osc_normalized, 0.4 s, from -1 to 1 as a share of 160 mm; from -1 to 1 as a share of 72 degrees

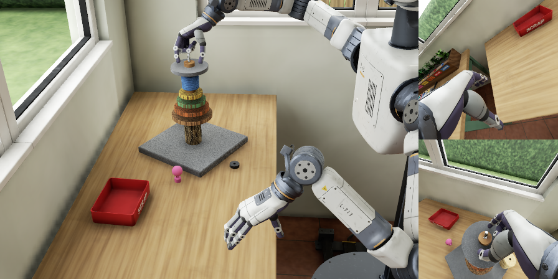R 592 -354 332, 11 45 -88, 97 -24 0, 38, tips 15 10 124, 15 83 125, 6 44 74, -10 40 66, -22 39 59. L 492 320 162, 0 0 -100, -100 0 0, 96, tips 15 12 123, 21 -106 124, 4 -106 125, -13 -107 122, -28 -104 102. Base. Camera 658 1204 958, -7 -86 -51, -99 10 -3

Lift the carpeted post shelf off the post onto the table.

[0.000, -0.001, -0.017, 0.000, 0.000, 0.000, 0.67, 0.000, 0.065, -0.001, -0.001, -0.060, -0.001, 0.000, 0.000, 0.000, 0.000, 0.000, 0.000, 0.000, 0.000, 0.000, 0.000, 0.000, 0.000, 0.000, 0.000, 0.000, -1.00, 0.000, 0.000, 0.000, 0.000, 0.000, 0.000, 0.000, 0.000, 0.000, 0.000, 0.000, 0.000, 0.000, 0.000, 0.000, 0.000, 0.000, 0.000]
